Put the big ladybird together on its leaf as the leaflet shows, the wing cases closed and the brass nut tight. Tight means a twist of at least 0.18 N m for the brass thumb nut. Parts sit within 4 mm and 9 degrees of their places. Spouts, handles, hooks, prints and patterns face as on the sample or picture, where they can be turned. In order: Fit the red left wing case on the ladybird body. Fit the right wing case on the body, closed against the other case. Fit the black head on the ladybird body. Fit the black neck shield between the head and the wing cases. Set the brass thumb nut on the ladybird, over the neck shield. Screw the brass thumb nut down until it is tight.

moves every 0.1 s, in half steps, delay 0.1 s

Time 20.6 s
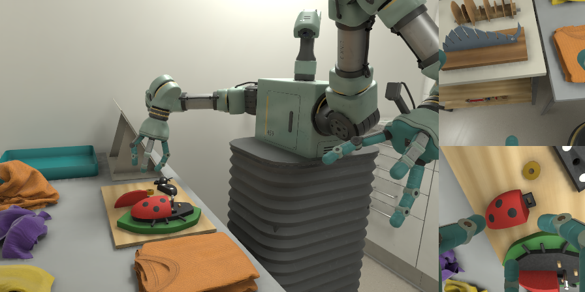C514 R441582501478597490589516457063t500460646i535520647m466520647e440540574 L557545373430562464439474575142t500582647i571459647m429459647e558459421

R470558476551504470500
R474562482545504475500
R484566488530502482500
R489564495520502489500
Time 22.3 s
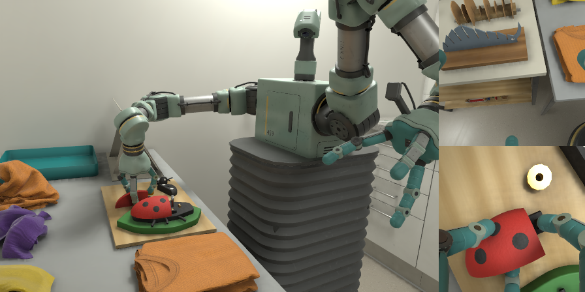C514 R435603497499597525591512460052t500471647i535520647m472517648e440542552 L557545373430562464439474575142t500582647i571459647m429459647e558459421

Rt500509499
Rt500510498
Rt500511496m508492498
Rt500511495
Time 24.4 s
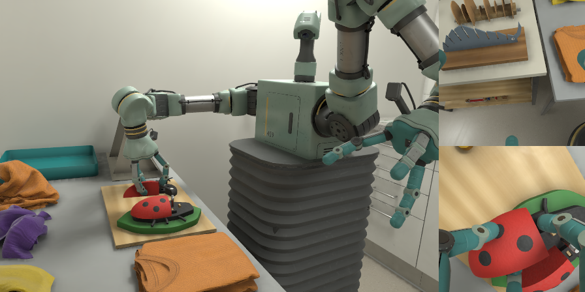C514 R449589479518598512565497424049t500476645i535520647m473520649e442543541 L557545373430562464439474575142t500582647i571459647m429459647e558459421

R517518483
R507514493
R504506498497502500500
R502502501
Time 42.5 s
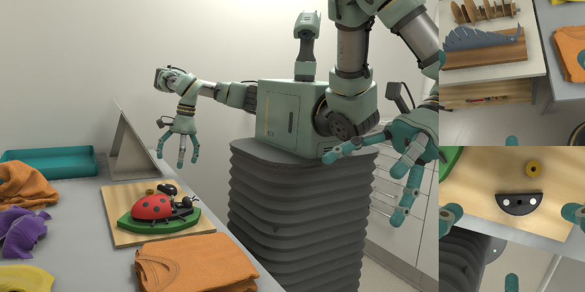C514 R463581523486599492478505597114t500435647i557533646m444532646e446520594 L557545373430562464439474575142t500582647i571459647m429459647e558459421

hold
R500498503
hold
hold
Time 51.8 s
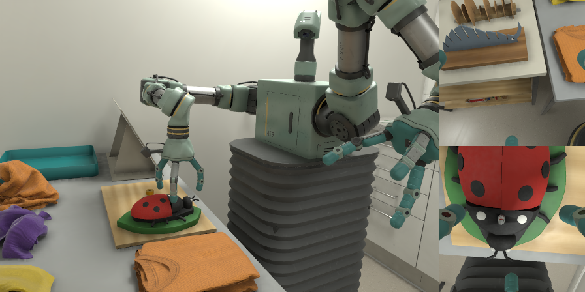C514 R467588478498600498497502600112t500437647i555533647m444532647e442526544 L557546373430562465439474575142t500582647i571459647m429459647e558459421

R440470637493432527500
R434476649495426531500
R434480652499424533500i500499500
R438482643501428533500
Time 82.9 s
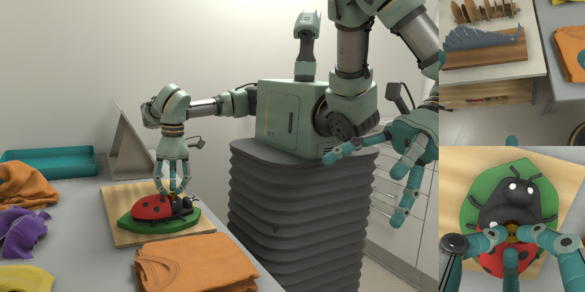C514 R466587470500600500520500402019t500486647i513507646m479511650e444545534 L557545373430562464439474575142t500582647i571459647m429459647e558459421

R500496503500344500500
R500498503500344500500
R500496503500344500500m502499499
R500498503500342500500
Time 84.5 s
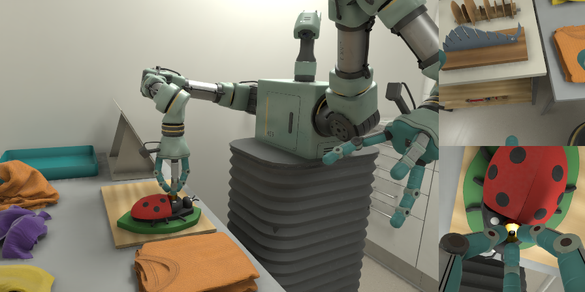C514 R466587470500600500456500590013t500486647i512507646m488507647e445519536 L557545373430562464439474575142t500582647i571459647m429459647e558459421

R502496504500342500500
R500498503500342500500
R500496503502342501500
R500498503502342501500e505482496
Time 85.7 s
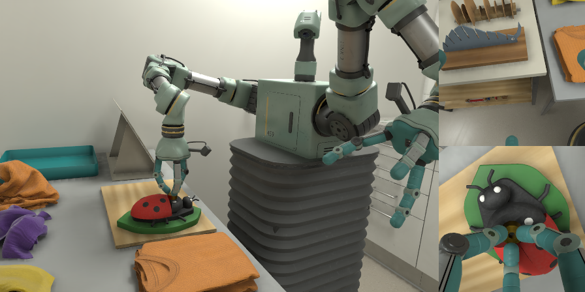C514 R466588470499600500436500423012t500486647i513506646m488506646e447511535 L557545373430562464439474575142t500582647i571459647m429459647e558459421

R502512504500648500500
R502510504500658500500i500502501
R502510504498660499500
R502510504498662499500m499501501e489542505
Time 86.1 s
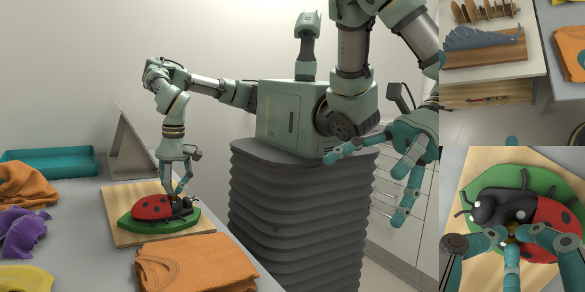C514 R466588470499600500401499486012t500486647i513506646m488507646e446514535 L557545373430562464439474575142t500582647i571459647m429459647e558459421

R502510504498662499500i500503502
R502510504498662499500m499500502
R502512504498662499500i499503502
R501512506498662499500
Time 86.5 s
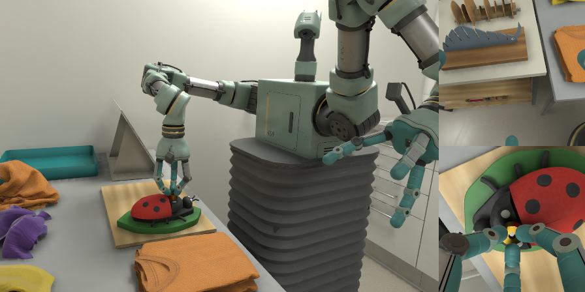C514 R466588470499600500423499564012t500486647i512506646m488508646e445519536 L557545373430562464439474575142t500582647i571459647m429459647e558459421

R502512504500662497500
R502512504501662498500
R502514504501662498500i500503501
R504514505500662500500m498500501e494552501
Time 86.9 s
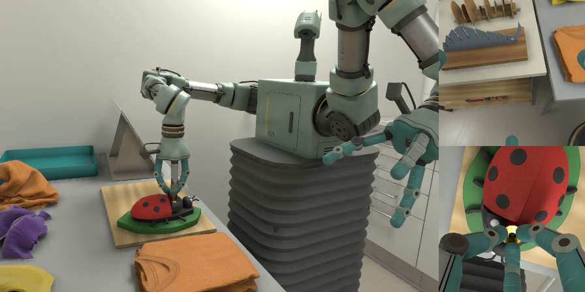C514 R466588470499600500495500600012t500486647i512506647m488507647e444523536 L557545373430562464439474575142t500582647i571459647m429459647e558459421

R504514505500662500500e494558501
R504514505498662499500
R502512504498662499500i499504501
R503512502498662499500m497501501
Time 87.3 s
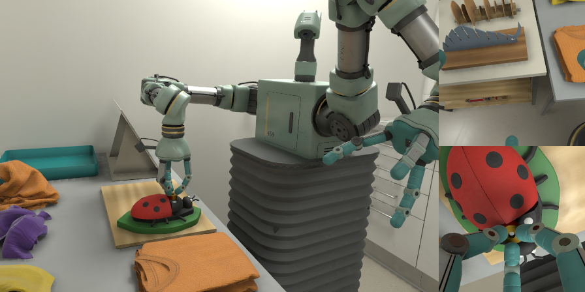C514 R466588470499600500571500571011t500486647i513506647m489507646e443530536 L557545373430562464439474575142t500582647i571459647m429459647e558459421

R503512502500662500500i499505501
R503512502500662500500
R502512501500662500500m497501502
R502512501500662500500i500506501
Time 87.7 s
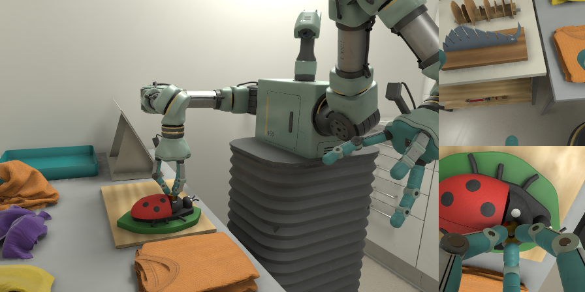C514 R466588470500600500600500496011t500486647i512506646m488506646e443536536 L557545373430562464439474575142t500582647i571459647m429459647e558459421

R500512503500662500500m497502502
R500512503500662500500e507564493
R502512504500662500500i500506502e506552495
R502512504500662500500e507546493
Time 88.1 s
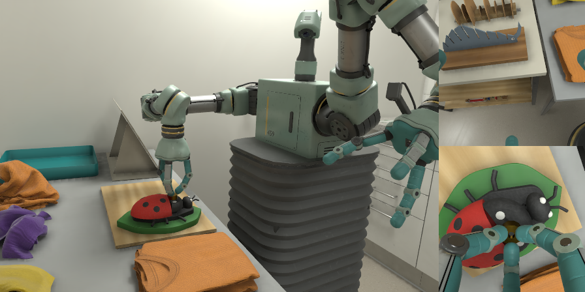C514 R466588470500600500564500423011t500486647i512507646m488506646e444543535 L557545373430562464439474575142t500582647i571459647m429459647e558459421

R502512504500658500500
R500512503502622501500m496503503
hold
R500512503503536500500i502505503
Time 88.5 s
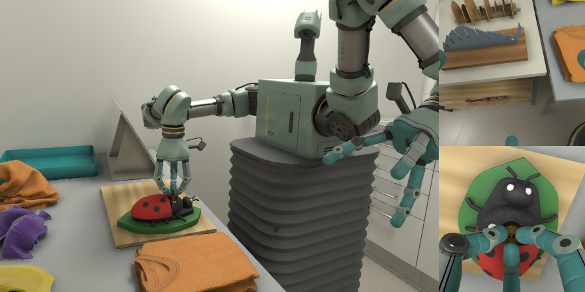C514 R467588470499600500495500400011t500486647i511508646m488507646e445547534 L557545373430562464439474575142t500582647i571459647m429459647e558459421

Ri503505503
hold
hold
R499502504i504504503
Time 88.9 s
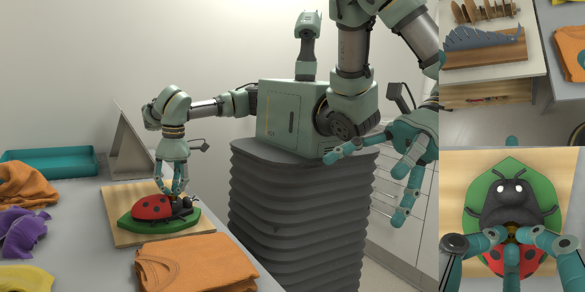C514 R467588470500600500486500401011t500486647i510508646m488507646e445547534 L557545373430562464439474575142t500582647i571459647m429459647e558459421

R501494506500496500500m496503503
R499492504500458500500i505504503
R500494503500414500500
R500494503500378500500i503500500
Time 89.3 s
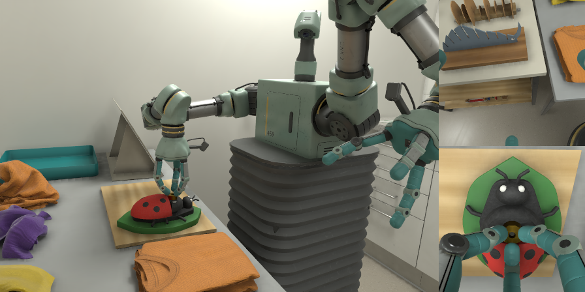C514 R466588470500600500501500400017t500486647i514511649m485509649e445545534 L557545373430562465439474575142t500582647i571459647m429459647e558459421

R502496504500360500500i499497498m502499498
R502494504500354500500i498496498m503498498
R502496504501350498500m503498498
R502498501501350498500
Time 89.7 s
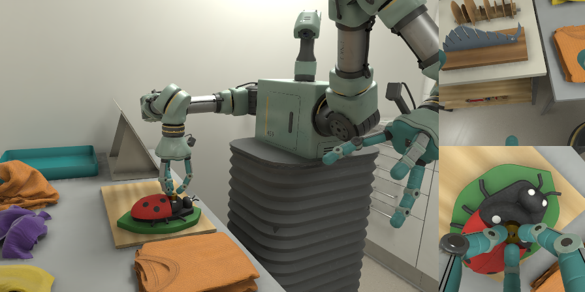C514 R467587470499600500569501428014t500486647i513508647m487508647e444538535 L557545373430562464439474575142t500582647i571459647m429459647e558459421

R502498501501348498500e500466500
R500498503500348500500
R500498503500348500500
R500496503500350500500
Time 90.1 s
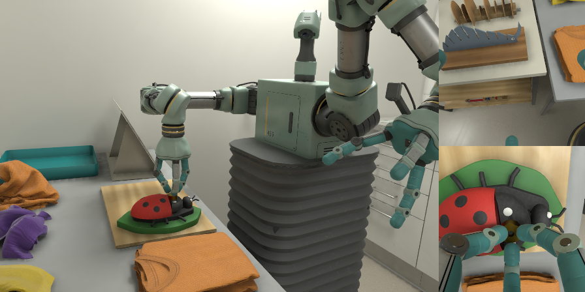C514 R467587470500600501600500499013t500486647i513507647m488507647e443533536 L557545373430562464439474575142t500582647i571459647m429459647e558459421

R500498503500350500500
R500498503500350500500
R500498503500348500500
R500498503501348498500
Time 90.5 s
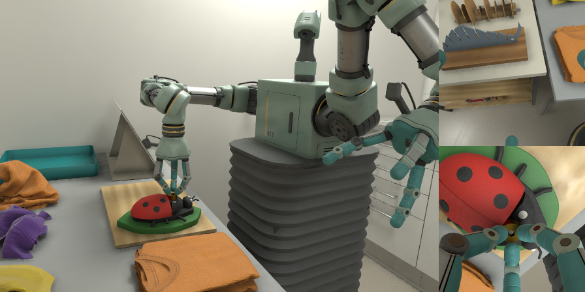C514 R467587470499600500578500563013t500486647i513507647m488507647e443528536 L557545373430562464439474575142t500582647i571459647m429459647e558459421

R500498503501356498500
R500506503501392498500
R500514503500444500500
R500516503498516499500
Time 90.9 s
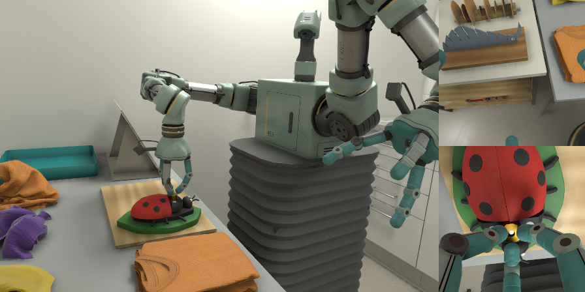C514 R466588470500600501517499599013t500486647i513507647m488507647e444522536 L557545373430562464439474575142t500582647i571459647m429459647e558459421

R502510501497578500500
R500510503498620499500i499500500
R500510503500642500500e496550499
R500510503500650500500
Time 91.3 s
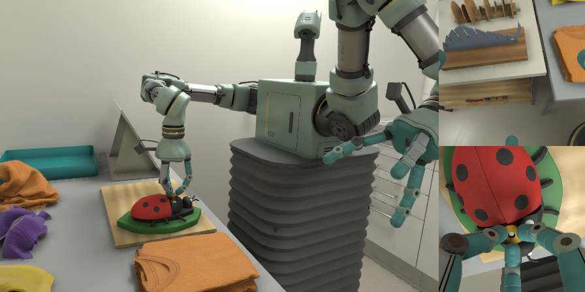C514 R466588470500600500559500581013t500486647i514507647m488508647e444526536 L557545373430562464439474575142t500582647i571459647m429459647e558459421

R500510503500652500500i498501500
R500510503500654500500t500499500
R500510503500654500500
R500510503500654500500i497501500
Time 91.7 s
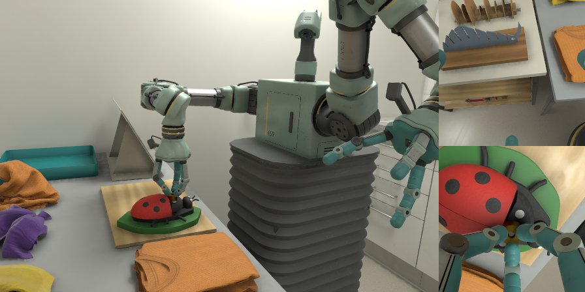C514 R467588470500600500599500516013t500486646i513507646m488507646e443532536 L557545373430562464439474575142t500582647i571459647m429459647e558459421

R500510503500654500500
R500510503500654500500m500499500
R499510504500654500500
R499510504500654500500
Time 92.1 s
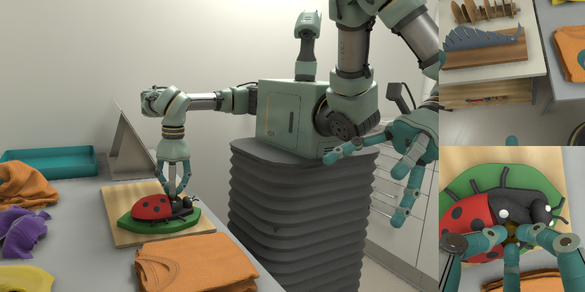C514 R467588470500600500581500441013t500485646i513506646m487507646e444538535 L557545373430562464439474575142t500582647i571459647m429459647e558459421

R499510504500654500500t500500501i497502500e507560493
R501510506500654500500
R501508506500648500500
R502500504500610500500
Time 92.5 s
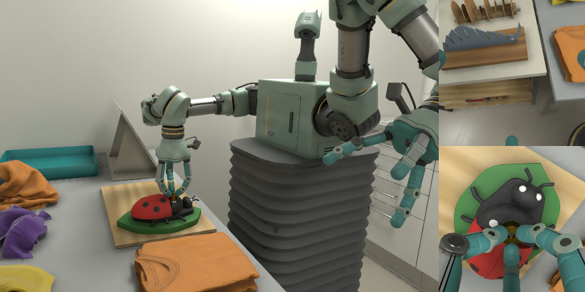C514 R466588470500600500516500401013t500486647i512507647m487507647e444545535 L557545373430562464439474575142t500582647i571459647m429459647e558459421

R502492504500562500500
R502490504500498500500
R502490504500448500500m502498500
R502492504500412500500
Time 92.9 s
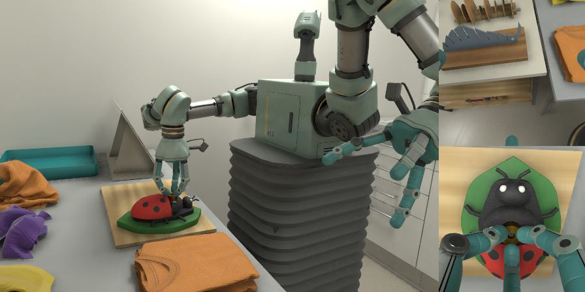C514 R466588470500600500495500400013t500486647i511509647m486507647e445547534 L557546373430562465439474575142t500582647i571459647m429459647e558459421

R500494503500402500500i500499500
R500496503500424500500i502499500m500501500
R500496503500454500500i502499500
R500498503
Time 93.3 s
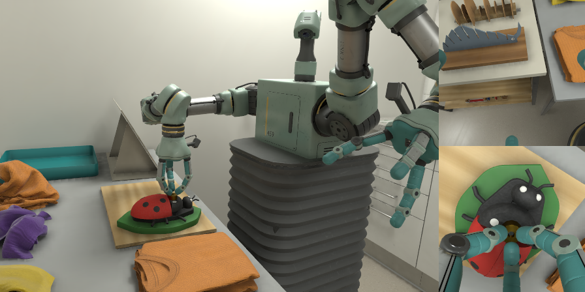C514 R467587470500600500541500409012t500486647i512508647m488507647e444542535 L557545373430562464439474575142t500582647i571459647m429459647e558459421

hold
hold
hold
R500498503500454500500t500497500i503501500m497502500
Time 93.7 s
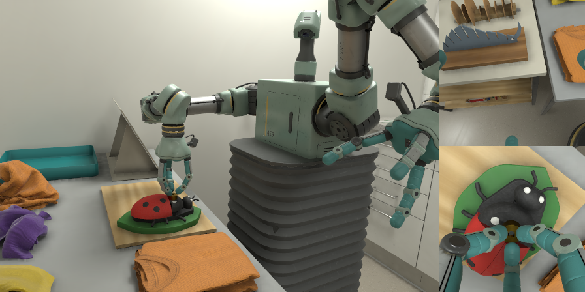C514 R467587470500600500544500410013t500486647i512507647m488507647e444542535 L557545373430562464439474575142t500582647i571459647m429459647e558459421

R500498503500408500500t500494500i506503500m494503500
R500498503500368500500t500495499
R500498503500360500500i503502500
R500504503500392500500
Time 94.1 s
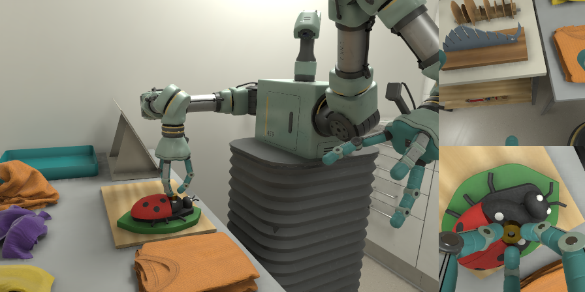C514 R466588470500600500584500446024t500480646i517510647m483510647e443537536 L557545373430562464439474575142t500582647i571459647m429459647e558459421

R500508503t500499500
R500510503
hold
hold
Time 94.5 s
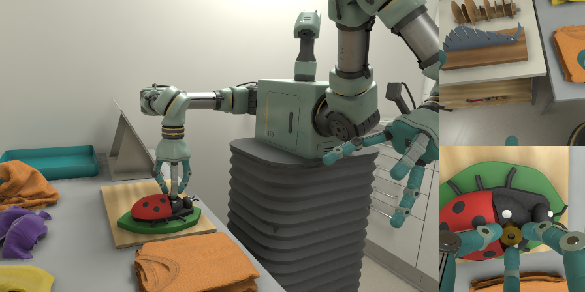C514 R466589470500600500596500471025t500480646i517510647m482510647e443535536 L557545373430562464439474575142t500582647i571459647m429459647e558459421

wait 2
R503502502t500504500i496497500m505497499
hold
R503506502t500504500i496497500m505497500
Rt500504500i495497500m500501500
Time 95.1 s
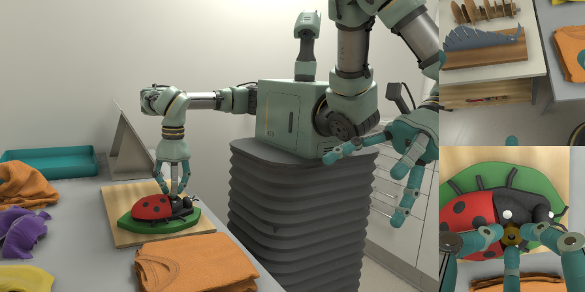C514 R466589470499600500596501471019t500482646i515508647m485509647e443535536 L557545373430562464439474575142t500582647i571459647m429459647e558459421

R500510503t500504500i499500499m500500499
R500512503t500505498i492496496m509495496
hold
R503514502t500504498
R500512503501504498500i492496496m509495496
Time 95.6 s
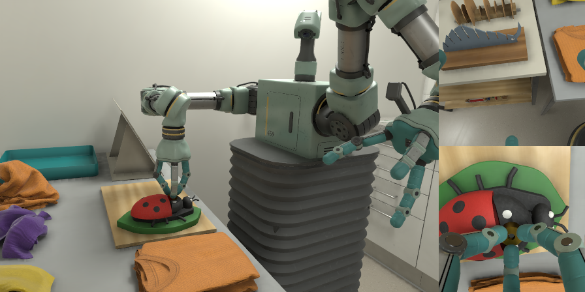C514 R466589470499600500596501471014t500486645i514507646m486507646e443535536 L557545373430562464439474575142t500582647i571459647m429459647e558459421

R500514503501510498500t500504499i490496496m510495496
R499514504501516498500t500504498i489495495m511495495
R501514506501520498500
R501514506501524498500t500506497i488494494m512494494
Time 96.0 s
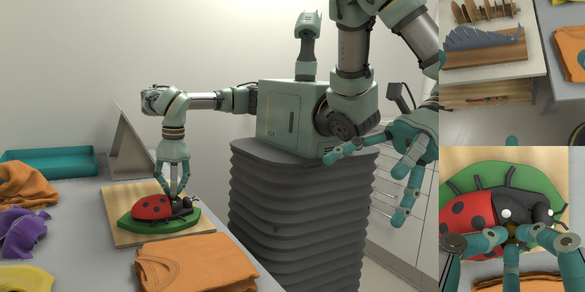C514 R467589470500600500594500466012t500486645i513506646m487506646e443536536 L557545373430562464439474575142t500582647i571459647m429459647e558459421

R501514506500526500500t500507497i487494494m513494494
R501514506500528500500t500508497i486494493m514493493
R501514506500530500500t500509496i485493492m515492492
R501514506503532500500t500510495i483492491
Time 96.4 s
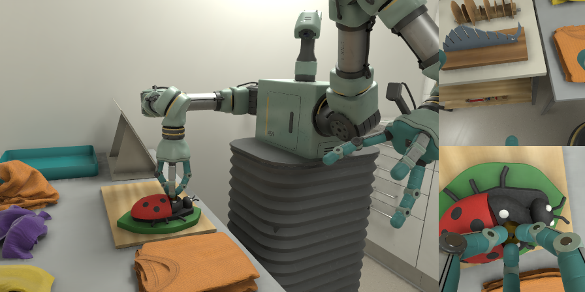C514 R467589470499600499590500456012t500486645i513506646m488506646e443537536 L557545373430562464439474575142t500582647i571459647m429459647e558459421

R501514506503532500500m516491491
R501516506503534500500t500511494i481491489m518491489e502528497
R501516506501534498500
R501516506501534498500t500513493i479490488m519489488
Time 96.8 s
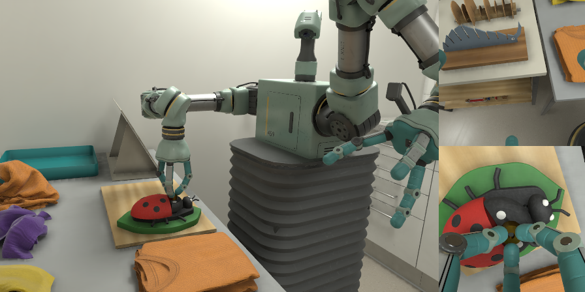C514 R466589470499600500580500440012t500486645i513505646m488507646e443539536 L557545373430562464439474575142t500582647i571459647m429459647e558459421

R501516506501534498500t500514493i478490487m520489487
R501516506502534501500t500515492i477489486m521488486
R501516506502534501500
R501516506500532500500t500516491i475488484m523487484
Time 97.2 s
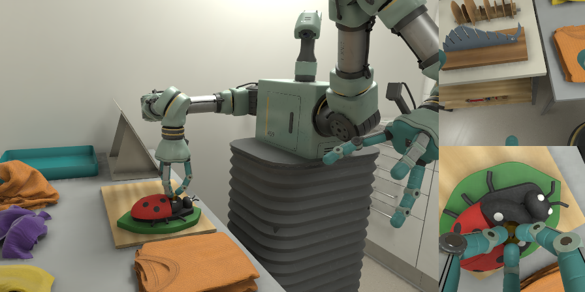C514 R466589470499600500569500428012t500486645i513505646m488507646e444540535 L557545373430562464439474575142t500582647i571459647m429459647e558459421

R501516506501532498500
R503516507501532498500t500518490i474487482m525486483
R503516507501534498500i473487482m525486482
R503516507501534498500t500519489i472486480m526485481
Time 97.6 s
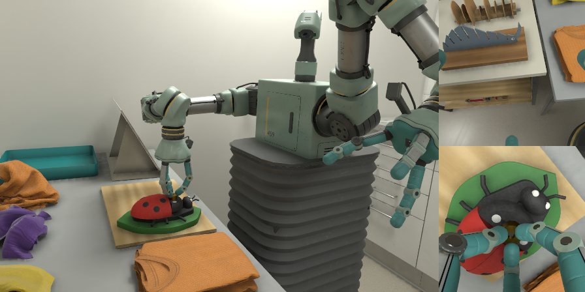C514 R466589469499600500557500418012t500486645i514505646m488507646e444542535 L557545373430562464439474575142t500582647i571459647m429459647e558459421

R503518507501532498500t500520488i471486479m527485479
R503518507503526500500t500521488i470485479m528484479
Rt500521487i469485477m528484478
Rt500522486i468484476m529483476
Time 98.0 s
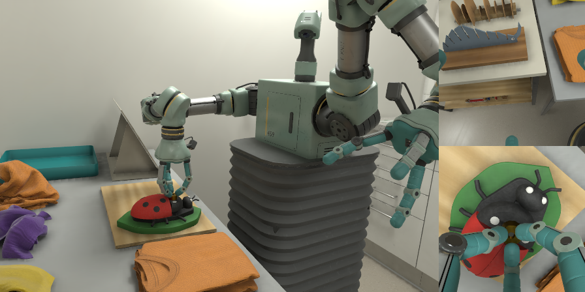C514 R466589469500600500546500411012t500486645i514505646m488507646e444543535 L557545373430562464439474575142t500582647i571459647m429459647e558459421

hold
Rt500524485i467484474m531482474
Ri466483473
hold
Rt500516490i475488482m523487483
Rt500500498i493499495m504498495
Rt500488501i508507500m490506500
Rt500486503i510509502m487507502
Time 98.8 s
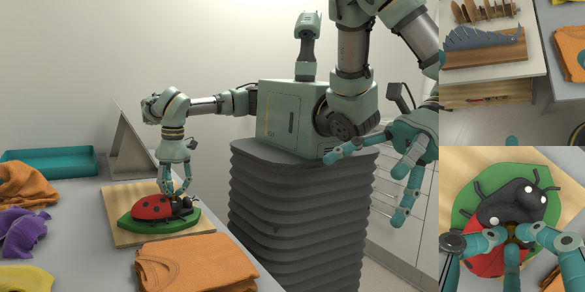C514 R466589469500600500545500411013t500486644i514505644m488507644e444543535 L557545373430562464439474575142t500582647i571459647m429459647e558459421

R503510507500502500500t500484504i512510503m486508503
R503504507t500482505i507506502m486508504
R499494504t500491502i502501500m486508504
R499480502t500501500i499499500m485508505
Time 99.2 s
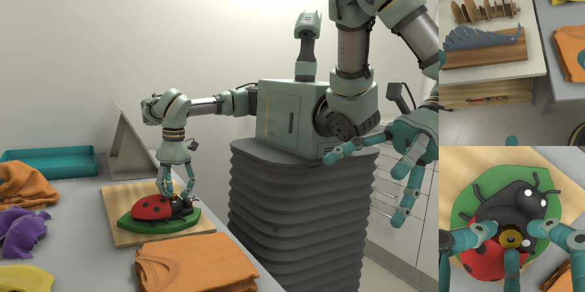C514 R467590470499600500545501411036t500471647i524514647m483510643e444544535 L557545373430562464439474575142t500582647i571459647m429459647e558459421

R499462502500498500500t500504500m485508506
R502444504499494502500m487506505
R507432510495484504500t500502500m498500501
R511426515490474507500m507496499
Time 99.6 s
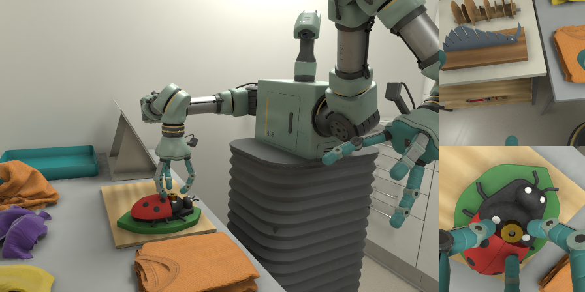C514 R467585470499600500546500411046t500472647i524514647m468519649e444539535 L557546372430562465439474575142t500582647i571459647m429459647e558459421

R515428520486460512500m508495498
R517434524484450516500m506497498
R519438528485442518500m503498499
R521442529485440521500
